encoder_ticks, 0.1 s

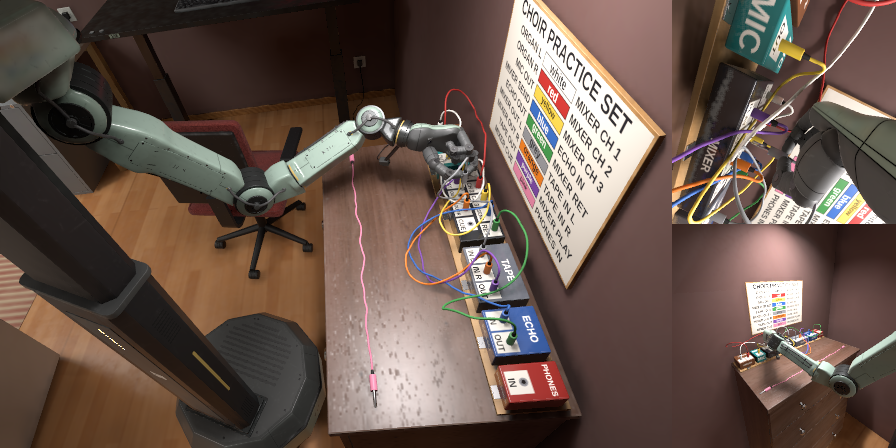R joints 49 30 82 -59 -54 -27, 402 -670 129, -64 -73 -23, 75 -66 1, 0, tips 23 44 128, 24 69 131, 8 54 76, -13 52 67. Torso joints 682. Base. Camera -319 -712 797, 57 32 -76, 36 -92 -12
2601,2384,2978,1379,1430,1739,0,23,44,128,24,69,131,8,54,76,-13,52,67,682,0,0,2048

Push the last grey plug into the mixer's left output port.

2602,2381,2968,1371,1438,1753,0,25,62,117,28,50,119,8,54,77,-13,52,67,682,0,0,2048
